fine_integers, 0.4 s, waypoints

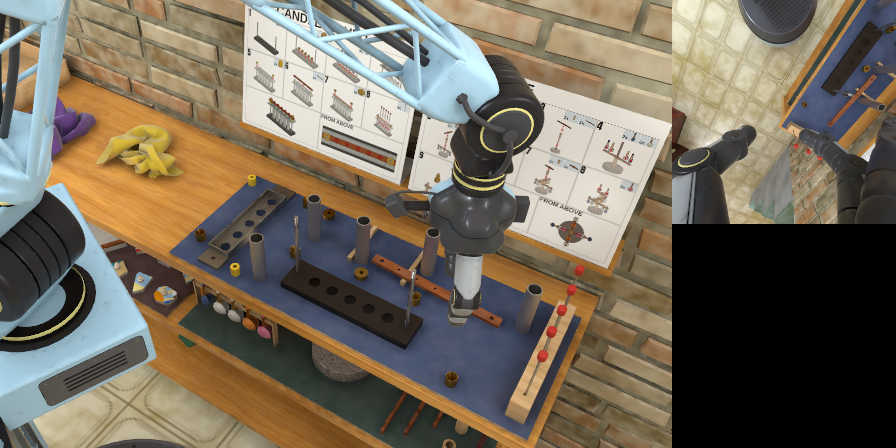R 541 -328 420, 0 1 -100, 61 79 1, 57, tips 0 -50 176, 30 123 158, 0 31 178, -30 123 158. Camera 79 -702 1078, 42 58 -70, 82 -57 1
54097,-32844,41994,10160,29716,145,5734,0,-4985,17605,3034,12346,15818,0,3078,17780,-3034,12348,15816

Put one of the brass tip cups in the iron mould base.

54440,-32321,41978,10079,29763,101,3897,0,-3467,17608,3034,12497,15712,0,2818,17780,-3034,12497,15712
